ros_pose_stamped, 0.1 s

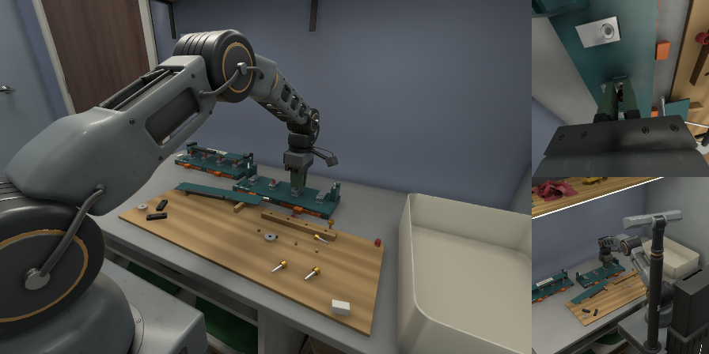R 642 -75 64, 0 0 -100, -100 5 0, 11. Base. Camera 11 -287 377, 81 42 -41, 46 -89 1
pose: {position: {x: 0.6424, y: -0.0750, z: 0.0637}, orientation: {x: 0.689, y: -0.725, z: -0.001, w: 0.001}}
gripper: {position: 0.0113}
base: {forward: 0.0000, left: 0.0000, turn_left: 0.000}

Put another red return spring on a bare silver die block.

pose: {position: {x: 0.6424, y: -0.0749, z: 0.0627}, orientation: {x: 0.689, y: -0.725, z: 0.000, w: 0.000}}
gripper: {position: 0.0084}
